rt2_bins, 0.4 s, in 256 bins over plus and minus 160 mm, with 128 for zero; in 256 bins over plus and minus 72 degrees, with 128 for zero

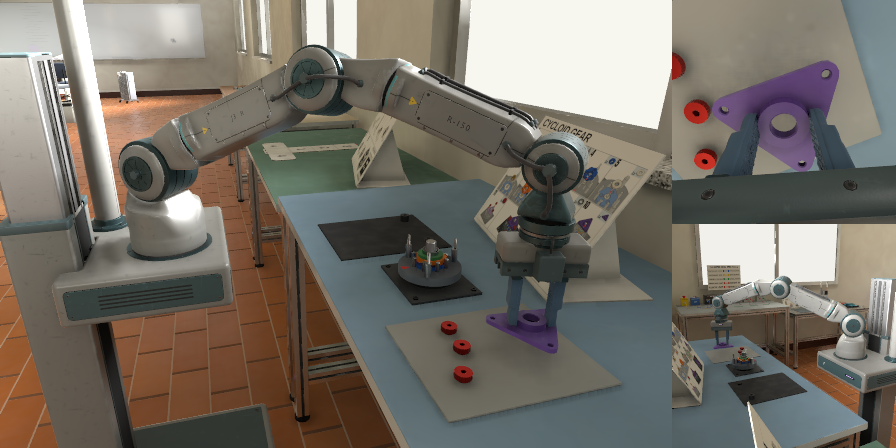R 575 -454 69, 0 0 -100, 94 -35 0, 41. Base. Camera 150 -956 441, 24 90 -36, 96 -26 -1

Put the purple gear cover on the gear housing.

0 119 196 148 128 128 113 183 128 128 128
